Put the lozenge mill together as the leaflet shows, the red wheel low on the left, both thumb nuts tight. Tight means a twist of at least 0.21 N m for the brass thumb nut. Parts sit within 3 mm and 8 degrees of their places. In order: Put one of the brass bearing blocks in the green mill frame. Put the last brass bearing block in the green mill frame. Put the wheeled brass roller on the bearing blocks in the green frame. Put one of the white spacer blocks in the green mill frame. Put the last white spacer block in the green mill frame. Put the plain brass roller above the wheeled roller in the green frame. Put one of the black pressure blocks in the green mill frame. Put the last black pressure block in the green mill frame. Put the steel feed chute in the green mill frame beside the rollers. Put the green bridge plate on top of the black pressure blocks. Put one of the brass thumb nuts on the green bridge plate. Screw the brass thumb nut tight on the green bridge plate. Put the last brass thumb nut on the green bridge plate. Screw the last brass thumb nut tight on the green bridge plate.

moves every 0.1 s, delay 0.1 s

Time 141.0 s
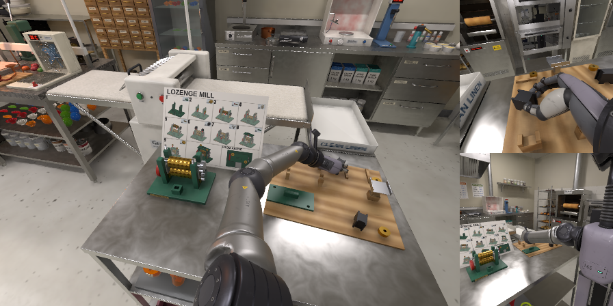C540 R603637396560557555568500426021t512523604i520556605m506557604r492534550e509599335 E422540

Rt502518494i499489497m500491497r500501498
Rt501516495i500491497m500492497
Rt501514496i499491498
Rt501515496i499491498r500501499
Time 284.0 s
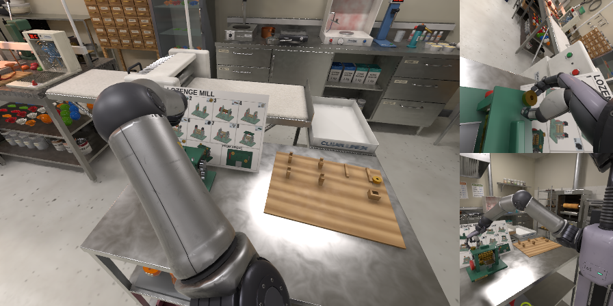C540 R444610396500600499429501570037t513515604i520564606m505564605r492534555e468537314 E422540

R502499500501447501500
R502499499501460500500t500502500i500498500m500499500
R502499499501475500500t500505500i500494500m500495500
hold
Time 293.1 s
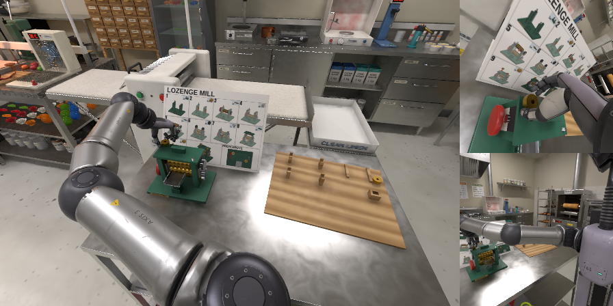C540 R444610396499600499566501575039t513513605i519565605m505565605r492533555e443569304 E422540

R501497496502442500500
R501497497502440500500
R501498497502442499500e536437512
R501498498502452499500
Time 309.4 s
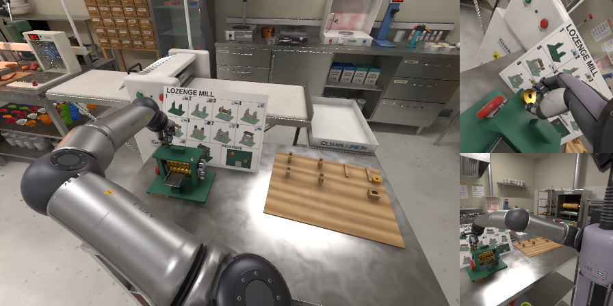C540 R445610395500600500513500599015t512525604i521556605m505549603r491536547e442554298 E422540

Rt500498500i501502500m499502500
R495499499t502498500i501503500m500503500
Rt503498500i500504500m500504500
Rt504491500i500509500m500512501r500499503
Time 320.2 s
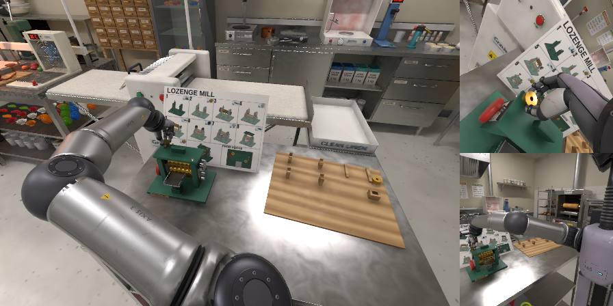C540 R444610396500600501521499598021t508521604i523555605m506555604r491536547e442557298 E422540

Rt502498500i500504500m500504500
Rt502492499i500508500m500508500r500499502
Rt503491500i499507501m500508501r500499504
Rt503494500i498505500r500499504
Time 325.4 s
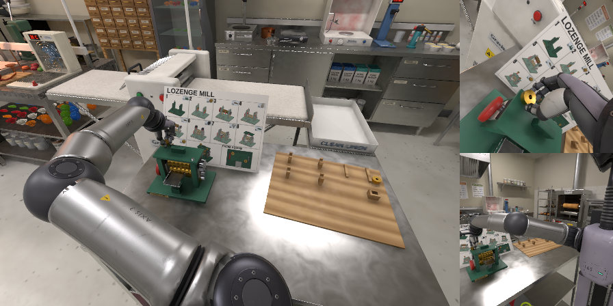C540 R445610395500600500525500597016t511524603i521557605m504548603r491536547e441558298 E422540

Rt510529487
hold
Rt511531485i496478491m501495498
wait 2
Rt506517495i497489497m500498499
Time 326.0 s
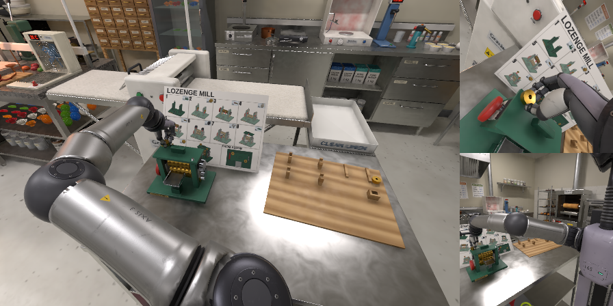C540 R444610396501600499526501596016t511524603i523556605m505548603r491536547e441558299 E422540

Rt499500500i499500500m499500500
Rt500499500i499502500m500502500
R496499500t501498500i500503500m500503500
Rt502498499i500504500m500504500
Rt502493500i500508500m500511501r500499502
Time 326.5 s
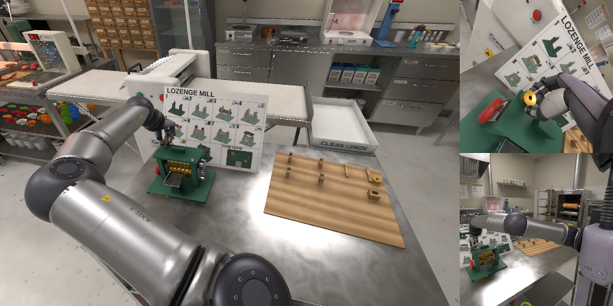C540 R444610396500600499527501596021t510521604i522558605m504550603r491536547e441558298 E422540

Rt502491500i499507500m501516501r500498505
Rt502493501i498503500m502515501r500498505
Rt501498501m501506501r500499505
Rr500500504
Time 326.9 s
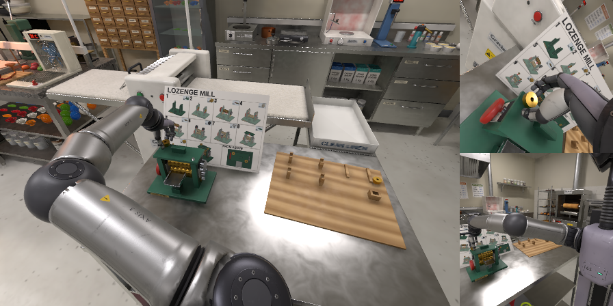C540 R444610395500600499526500596040t512513604i521566605m505565604r491534551e442558298 E422540

Rm500498500
Rr500500502
Rm500499500
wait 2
R500499499501481501500e507483502
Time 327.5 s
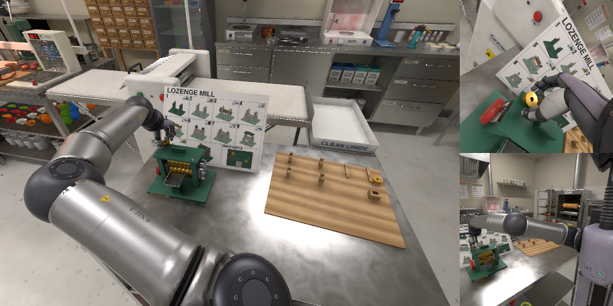C540 R444610395500600499526500596039t512513605i520565605m505565605r491534555e442558298 E422540

R500499499501462501500
R501499499501448501500
R501498498501446500500
R500498498502455500500
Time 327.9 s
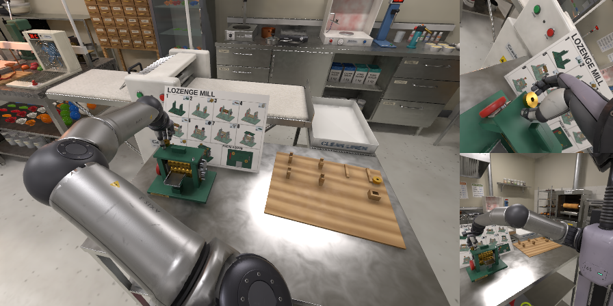C540 R444610396500600499494501600039t512513605i520565605m505565605r491534555e448548300 E422540

R499498498501468500500
R499499499501482500500
R499499499500491500500
hold
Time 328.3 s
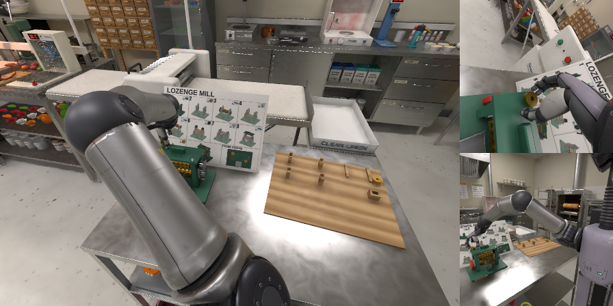C540 R443610395500600500453500588039t512513605i520565605m505565605r491534555e460537307 E422540

hold
hold
Rt500505500i500496500m500496500
Rt500512500i500488500m500488500
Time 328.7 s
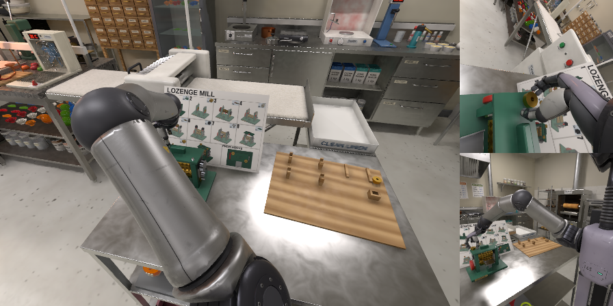C540 R444610395500600500450500587039t512513605i520565605m505565605r491534555e461537308 E422540

Rt500512500i500488500
Rt500504499i500498499m500499499
Rt502516495i499494498m500496498r500500498
Rt504531487i498487495m499488494
R500499499501504500500t505538481i497481493m499483492r500500497
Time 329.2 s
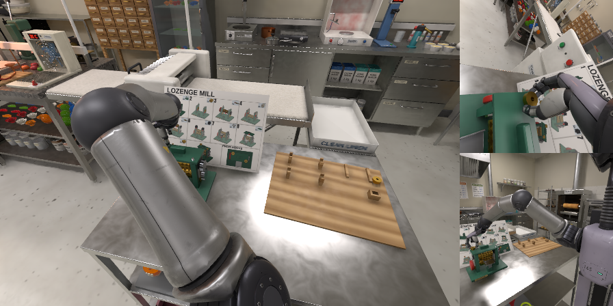C540 R444610395500600500450500587024t512521605i520557605m505557605r491534555e461537308 E422540

R500499500500521500500e475514485
R501498500500541500500t507537481i497479492m500482492r500500498e452536473
R500499500500555500500r500500498
R501499500501561500500r500500498
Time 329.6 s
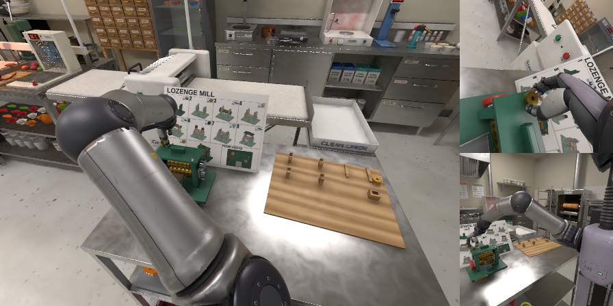C540 R444610395500600499468501595020t508524604i521556605m505556604r491534552e455541304 E422540

R501499500501552500500t514537481i495482493m497480491r500500498e465561485
R502499499501534499500t518537481r500501498
Rt512520494i497492497m499489496r500500499
R503498499500507500500t502499501i500501500m504501500r500500501
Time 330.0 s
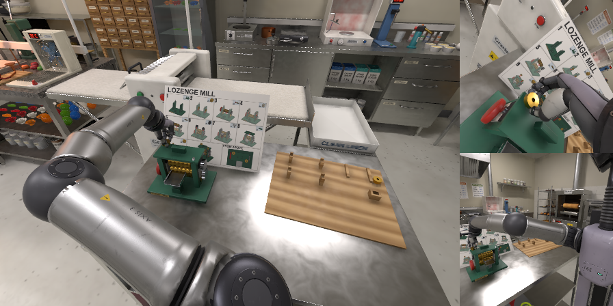C540 R444610396499600500525500597015t501525602i522552604m504555604r491534549e442559298 E422540

Rt502497500i500502500m504503500
Rt502496500i500503500m502504500
Rt501496500i500503500m501505500
Rt504491500i500507500m500508500r500500502
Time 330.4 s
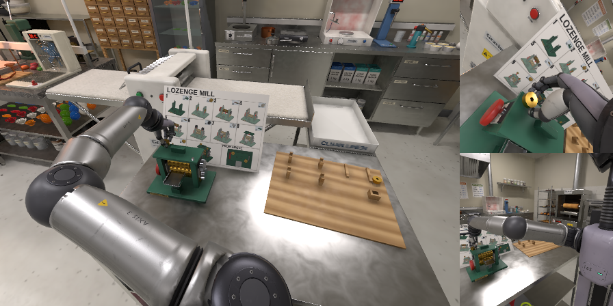C540 R444610396500600500531500595022t502522603i523555605m508558604r491534550e441561298 E422540

Rt507491501i499508500m499507500r500500503
Rt508494502i498506501m498503501r500500504
Ri498503501m498501501
Rt504500501
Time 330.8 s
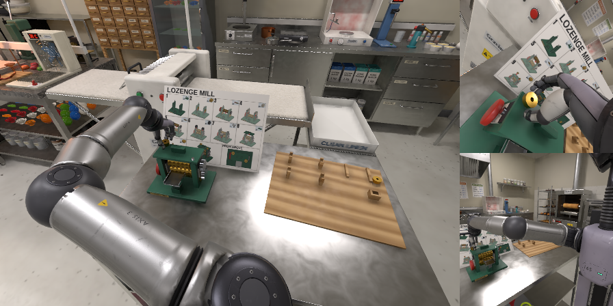C540 R444609396500600500531500595039t508513604i522564605m507565605r491534553e441561298 E422540

Ri499501500r500500501
Rt502501500
hold
hold
R500499499500480500500
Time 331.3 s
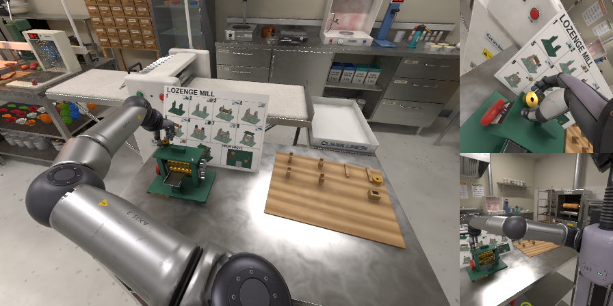C540 R444609396500600500531500595040t512513605i520565605m506565605r491534555e441561298 E422540

R500499499500460500500
R501498498501445500500e537440517
R501498498501442500500
R500498498502452500500
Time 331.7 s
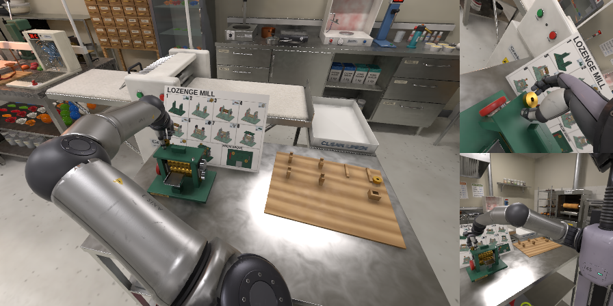C540 R444609396499600499488501599040t512513605i520565605m506565605r491534555e446550300 E422540

R499499498502466500500
R499499498501480500500
hold
hold
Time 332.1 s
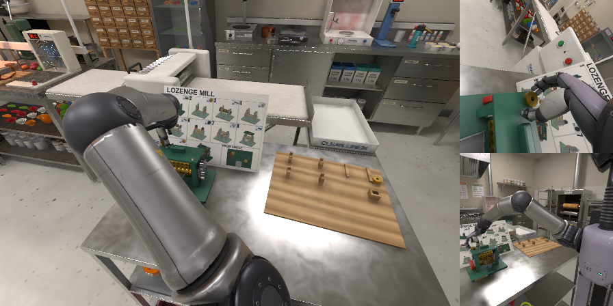C540 R443609395500600500452499588040t512513605i520565605m506565605r491534555e459538307 E422540

hold
hold
Rt500504500i500495500m500496500
Rt500512500i500488500m500488500
Rt500512500i500487500m500488500
